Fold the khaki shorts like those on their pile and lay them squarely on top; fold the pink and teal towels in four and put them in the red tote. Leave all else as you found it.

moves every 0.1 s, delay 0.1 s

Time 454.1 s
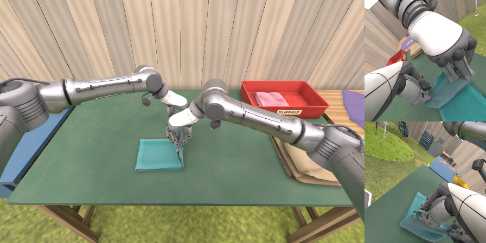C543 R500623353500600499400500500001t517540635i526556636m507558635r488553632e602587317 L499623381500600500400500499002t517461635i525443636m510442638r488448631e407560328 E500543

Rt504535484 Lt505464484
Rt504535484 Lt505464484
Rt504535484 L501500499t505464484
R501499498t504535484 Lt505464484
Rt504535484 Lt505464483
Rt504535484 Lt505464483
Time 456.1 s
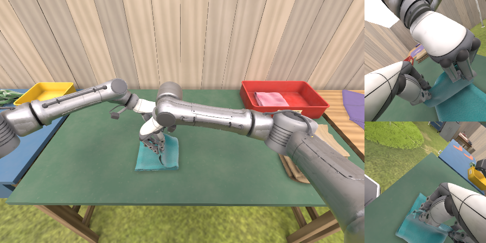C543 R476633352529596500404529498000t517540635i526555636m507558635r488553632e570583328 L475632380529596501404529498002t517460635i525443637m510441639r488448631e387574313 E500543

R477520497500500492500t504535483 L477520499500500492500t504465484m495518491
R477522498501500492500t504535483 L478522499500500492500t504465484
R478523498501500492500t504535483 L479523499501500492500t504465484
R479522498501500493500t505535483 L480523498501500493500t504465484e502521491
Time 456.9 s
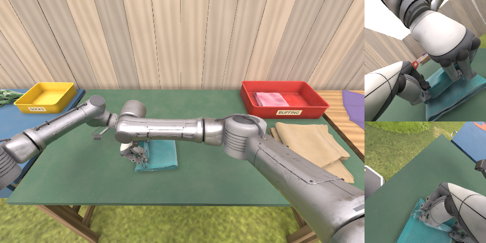C543 R460651352548588501412548498000t517540635i526555636m507557635r488553632e542584326 L459651380547588501412547498001t517459635i525442637m507441639r488448631e386591304 E500543

R494511498501500499500t505536483 L493510499500500498500t504465484
R497505499t505536483 L497505500t504465484
R499501499500500500500t505536483 Lt504465484
Rt505536483 Lt504465484
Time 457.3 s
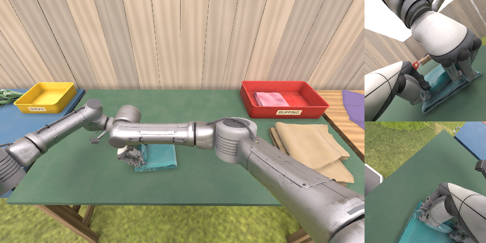C543 R459653352548588501412548498000t517540635i526555636m507558635r488553632e538585325 L458652380548588501413548498001t517460635i525442637m507441639r488447631e387593304 E500543

R501500499t505536483 Lt504465484
Rt505536483 L501499499500500500500t504465484
Rt505536483 Lt504465484
Rt505536483 Lt504465484
Rt505536483 Lt504465484
Rt505536483 Lt504465484
Rt503529487i495484493m499494496r500502500 Lt503471487i496518492m499513492r500498501
Rt500510495i498502499m500505499r500508500 Lt500490495i499500499m499497498r500488501
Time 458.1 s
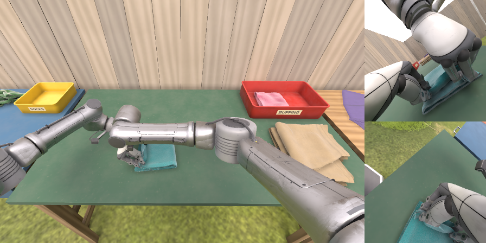C543 R459653352548588501412548498000t517540635i526555636m506558635r488553632e538585325 L458652380549587501413549498001t517459635i525442637m508441639r488447632e387593304 E500543

Rt498491499i500514500m500515500r500519500 Lt498510499i500487499m499487498r500482501
Rt498486499i500518499m500516500r500520499 Lt498515499i499484498m499485497r501479501
Rt497484500i499517498m500514500r500515499 Lt497517500i499484498m499486498r501488499
Ri499512499 Lt498509500i500491499m500494499r500494499
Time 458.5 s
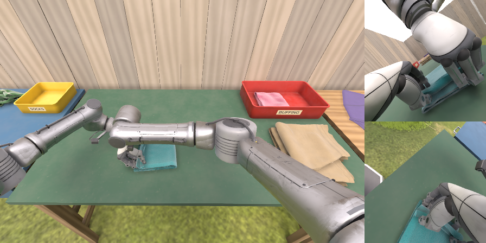C543 R459653352548588501412548498027t515528634i525571635m506573634r488573631e538585324 L458652380549587501413549498029t515471634i525427635m507426635r489425633e387593304 E500543

Rt500497500i499509499m500506501 Li500498500m500499500
Rt500501500i499506500 Lt500502501
R502499499i500505501 L500500499
R504499499i500503502m500502502 L499501500500499501500i500501500
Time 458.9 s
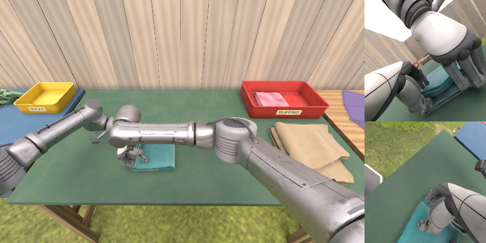C543 R459652352548588501412548498035t515526634i524578634m506577635r488576631e539585325 L458652380548588501413548498032t515473634i525424635m507425635r488424632e387593304 E500543

R504498500
R504498500i501501501 L501499499
R503498499i501500501m501500501 L502498499t499504501
Ri501499500m501499500 L502497499
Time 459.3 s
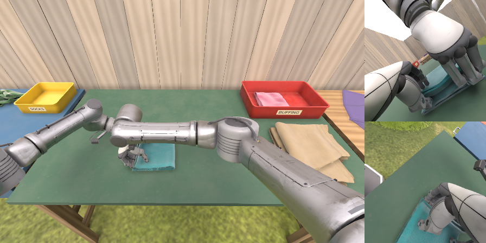C543 R460652352548588501412548498035t515526634i525578636m507577636r488576631e540585325 L458652380548588501412548498032t515473634i525425635m507425635r488424632e387593304 E500543

R500498499i500498501 L500497499
R499498499i500498500m500499499 L498497499
R498497499500500501500m500499499 L497498499500500501500t500502500
R497497499500500502500i500499500m499499500 L497498499500500502500
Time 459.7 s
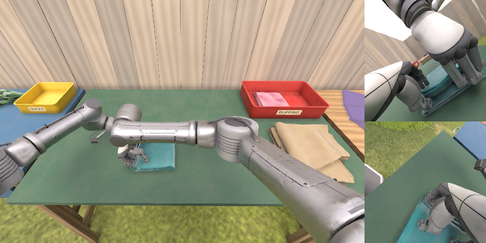C543 R459651352548588501412548498033t515526634i525576636m507576635r488576631e539585325 L457652380547588501412547497033t514475635i525425635m507425635r488424632e386592304 E500543

R496498499500500503500i500499500 L496497499500500503500
R495498499500500503500 L495497499500500503500
R494497499500500503500 L494496499500500503500t500501500
R494497499500500504500 L494496499500500504500t500500499
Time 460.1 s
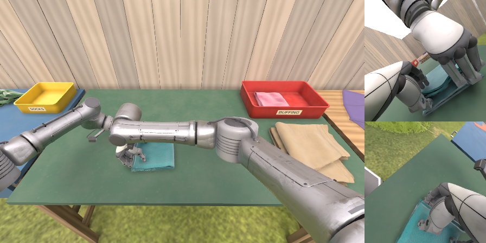C543 R456651352543590501410543498033t515526634i525575636m506575636r488576631e539585325 L454651380543590501410543497034t514476635i525425635m507425635r488424632e385590303 E500543

R494494499500500505500 L494494499500500505500t500498500
R495491499500500507500 L495490499500500507500
R497484499500500510500 L497484499500500510500
R500478499500500512500 L500478499500500512500
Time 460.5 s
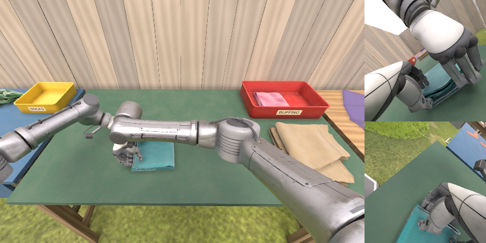C543 R454647352535594501406535498033t515526634i525575636m506575636r488576631e542586325 L452648380534594501406534497033t515474635i525425635m507425635r488424632e382585304 E500543

R504474499500500514500 L503472499499500514500e496467511
R508472499499500516500 L507470499499500515500
R512473499499500516500 L511471499500500516500
R513476500499500514500 L513476499500500515500
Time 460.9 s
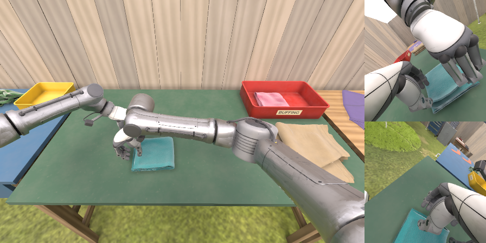C543 R455636352514599501401514498033t515526634i525575636m506575636r488576631e556589326 L453637380513599500401513497032t515474635i525425635m507425635r488424632e380571308 E500543

R510484499500500510500 L509483499500500510500
R505493499
hold
hold
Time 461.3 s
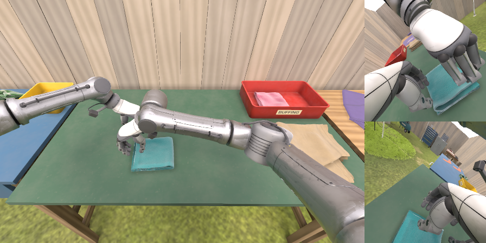C543 R457633352505600501400505498033t515526634i525575636m506575636r488576631e562590325 L454633380505600500400505497032t515474635i525425635m507425635r488424632e381566310 E500543

hold
hold
L503499498
R502499499 L504499498
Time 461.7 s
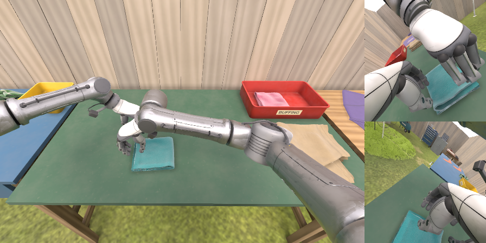C543 R457633352505600501400505498033t515526634i525575636m506575636r488576631e561590325 L455633380505600500400505497032t515474635i525425635m507425635r488424632e381566310 E500543

R502499499 L504499498
hold
hold
hold
R507496497500501501500t499497500i500503499m500503499r500503500 L501497499t500502500i500498501m500498500r500498500
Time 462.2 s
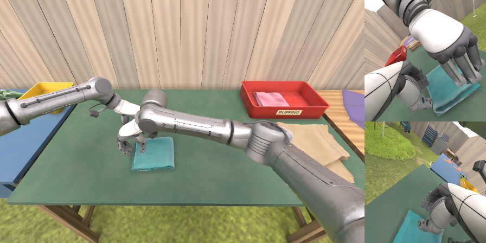C543 R457633352505600501400505498033t515526634i525575636m506575636r488576631e562590325 L455633380505600500400505497032t515474635i525425635m507425635r488424632e381566310 E500543

R514492495500503502500t499494500i500507499m500506499r500506500 L503496499499500501500t499506500i500494501m500494500r500494500
R522487493500505503500t499493501i500508500m500507500r500507500 L505494499499500502500i500494500m500494500
R529484491500507503500t499495500 L507493498500500502500
R536482490500508504500 L509493498500500502500
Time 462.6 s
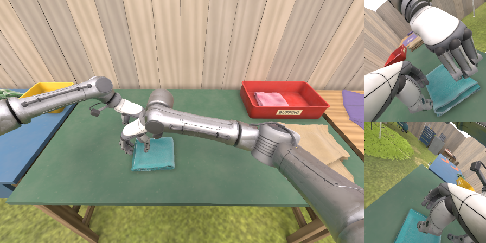C543 R465628350501600501400501504046t513520634i525582636m506582635r488583631e572592324 L457631380503600500400503497044t514479635i525419635m507419635r488418632e382565311 E500543

R540481490499509505500 L510494497500499502500
R542481494500510505500 L512496497500499503500
R542483496500511503500 L514498496500500503500
R542485498500513502500 L518500494500500503500e510496509
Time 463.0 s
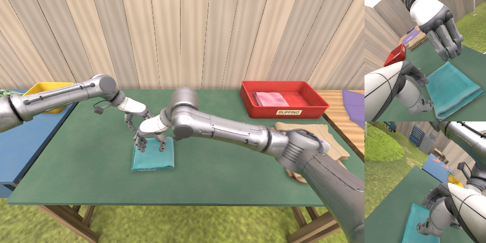C543 R482620347495600502402494519048t513519634i525583636m506583636r488583631e590594318 L461630379499600499400499496044t514479635i525419635m507419635r488418632e384564313 E500543

R543486499500515502500 L522501491500499504500
R543487499501515502500 L525503488500499504500
R543487499501515501500 L528504486500499504500
R543488499501516501500 L530505485500499504500
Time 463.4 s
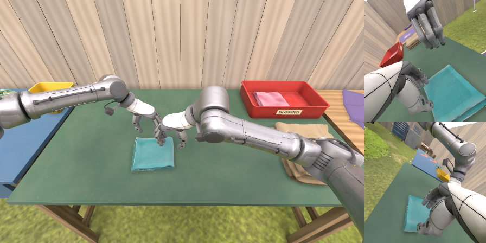C543 R499615347492600504409491540048t513519634i525583636m506583636r488583631e606595310 L470631375493600499400493495044t514479635i525419635m507419635r488418632e387563316 E500543

R543489499500516501500 L530506485500499504500
R543490500500515501500 L529507485500499503500
R542489500501515501500 L526508485500499504500
R541488500501516502500 L523509487500500504500
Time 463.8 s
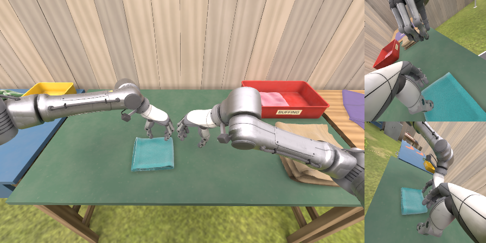C543 R515611347491599507419489557048t513519634i525583636m506583636r488583631e620595300 L481634370489599498401488494044t514479635i525419635m507419635r488418632e393564320 E500543

R541488500501516502500 L519509489500500504500
R540488500501515501500 L513509492500499503500
R538486501501515501500 L508509494500499503500
R537485502500515502500 L503510497
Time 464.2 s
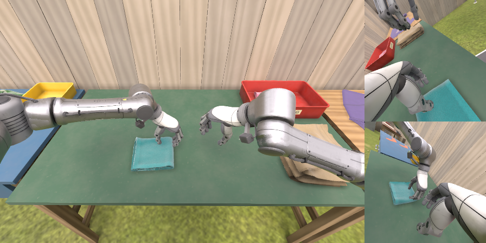C543 R532606348490599511434485574048t513519634i525583636m506583636r488583631e631592290 L488638366483598498402483493044t514479635i525419635m507419635r488418632e398566323 E500543

R537485503499516502500 L501511498500500501500e506505502
R536484505498516502500 L500513499500500501500e506505502
R536483507498515502500 L499513499e506506502
R536483508499515502500 L499514499500500501500
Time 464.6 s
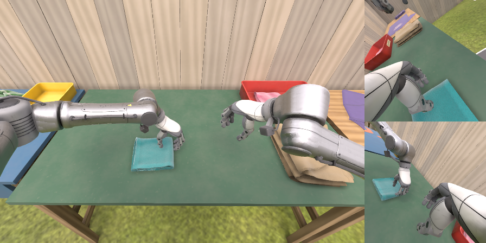C543 R548599350488599511454485587048t513519634i525583636m506583636r488583631e639587282 L488644366481598498402481493044t514479635i525419635m507419635r488418632e400568324 E500543

R534483508499515502500 L499515499
R530484508499514502500 L500514499
R526486507499512502500 L499513499
R519488505499509501500 L499509499501500501500
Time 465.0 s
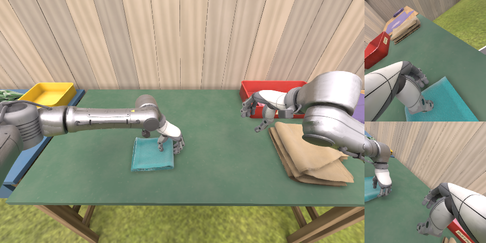C543 R562593354487598512474485595048t513519634i525583636m506583636r488583631e644581276 L488650366480598497402480493044t514479635i525419635m507419635r488418632e402572323 E500543

R513491504499507500500 L499506499
R506495502 L499503499
hold
hold
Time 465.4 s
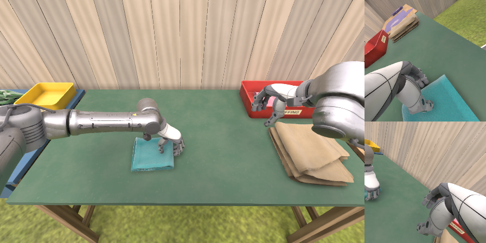C543 R567590355487598512482486597048t513519634i525583636m506583636r488583631e645579276 L488653366479598498403479493044t514479635i525419635m507419635r488418632e402573323 E500543

R499499498
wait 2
R498499499 L498499499
R497499499 L497499499
R497498499 L497499499
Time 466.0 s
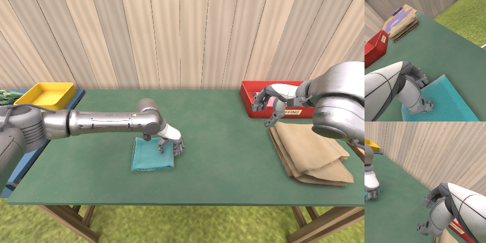C543 R567590355488598512481486597048t513519634i525583636m506583636r488583631e645579276 L488653366479598498403479493044t514479635i525419635m507419635r488418632e402573323 E500543

hold
R498499499
hold
hold
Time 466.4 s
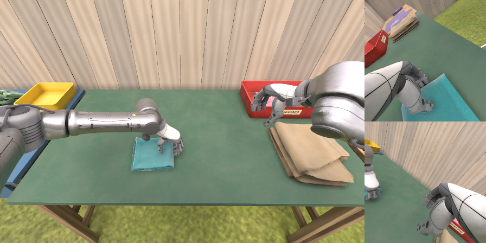C543 R567590355488598512481486597048t513519634i525583636m506583636r488583631e644579276 L487653366479598498403479493044t514479635i525419635m507419635r488418632e401573323 E500543

L499501499
L499502499
L498502499
L498502499
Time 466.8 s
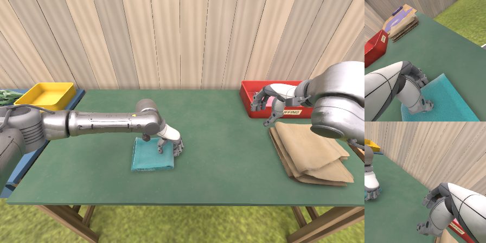C543 R567590355487598512481486597048t513519634i525583636m506583636r488583631e644579276 L487654366479598498403479493044t514479635i525419635m507419635r488418632e402573323 E500543

L498503499
L499503499
L499502499
L498502499t500501499
